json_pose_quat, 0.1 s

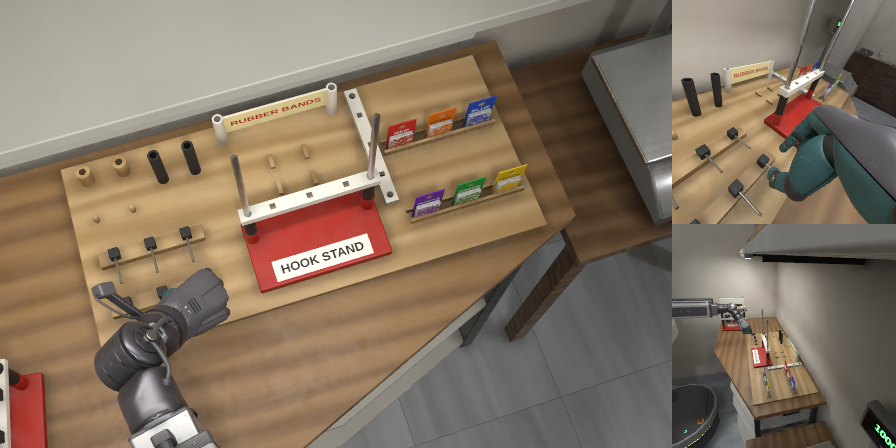R 657 -40 102, 38 6 -92, 22 -98 2, 10, tips 15 27 122, 15 68 123, 6 36 87, -9 31 78, -18 32 70. Camera 230 -79 1324, 33 -15 -93, -39 -92 1
{"arm": {"position": [0.657, -0.040, 0.102], "rotation": [0.010, -0.975, -0.110, -0.195], "gripper": 0.010, "thumb": [0.015, 0.027, 0.122], "index": [0.015, 0.068, 0.123], "middle": [0.006, 0.036, 0.087], "ring": [-0.009, 0.031, 0.078], "little": [-0.018, 0.032, 0.070]}}

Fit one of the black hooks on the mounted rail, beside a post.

{"arm": {"position": [0.660, -0.017, 0.088], "rotation": [0.001, -0.970, -0.047, -0.240], "middle": [0.006, 0.037, 0.087], "ring": [-0.008, 0.031, 0.077], "little": [-0.018, 0.032, 0.071]}}
